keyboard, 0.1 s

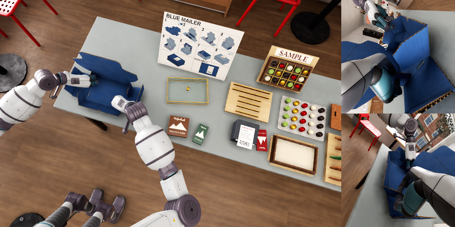R -219 1076 364, 7 97 23, -81 -8 58, 0, tips 24 46 133, 28 66 136, 9 54 81. L -427 1098 546, 18 77 61, -98 9 17, 0, tips 25 -50 132, 28 -68 135, 8 -56 78. Base. Camera 1936, 2 96 29, 100 -2 0

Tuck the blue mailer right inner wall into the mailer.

R> a4 f1 w6 k1 q2
